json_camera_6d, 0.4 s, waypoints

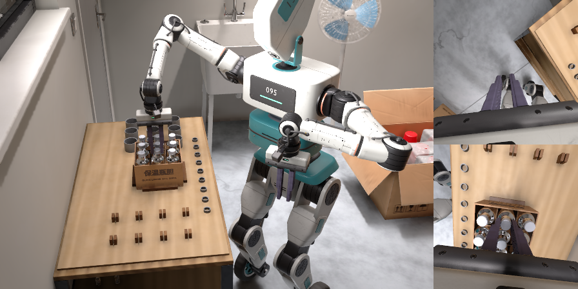R -231 20 1861, 1 86 51, -99 7 -10, 25. L 217 164 1549, 0 86 52, -92 -20 33, 20. Base. Camera 1145, 0 -86 -51
{"right": {"position": [-0.231, 0.020, 1.861], "rotation": [0.123, 0.505, -0.854, -0.992, 0.071, -0.101], "gripper": 0.025}, "left": {"position": [0.217, 0.164, 1.549], "rotation": [-0.391, 0.474, -0.789, -0.920, -0.202, 0.335], "gripper": 0.020}, "base": [0.000, 0.000, 0.000]}

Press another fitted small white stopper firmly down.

{"right": {"position": [-0.230, 0.021, 1.862], "rotation": [0.124, 0.512, -0.850, -0.992, 0.071, -0.102], "gripper": 0.000}, "left": {"position": [0.217, 0.164, 1.549], "rotation": [-0.391, 0.475, -0.789, -0.920, -0.202, 0.335], "gripper": 0.020}, "base": [0.000, 0.000, 0.000]}
